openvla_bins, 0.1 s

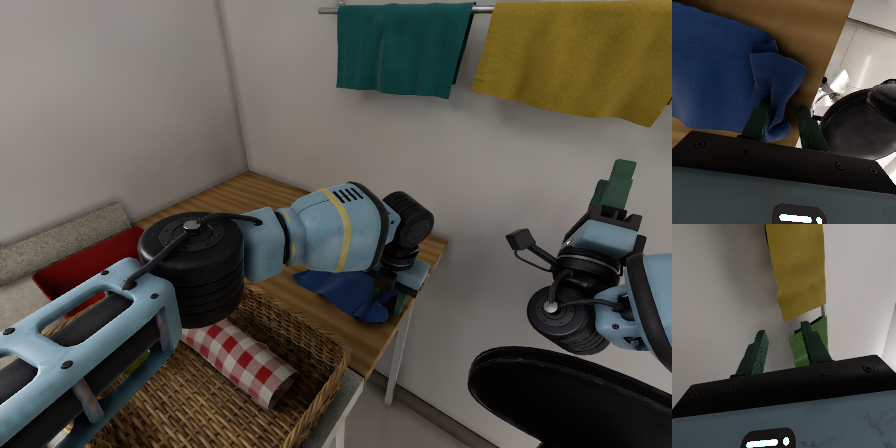R 386 -61 415, 45 -88 18, -35 -36 -86, 45. L 104 159 604, -3 80 59, 82 36 -44, 38. Base. Head 10 35. Camera 1392, 0 -82 -57

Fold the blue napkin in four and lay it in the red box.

128 128 128 128 128 128 104 129 125 126 128 128 128 101 128 128 128 128 128
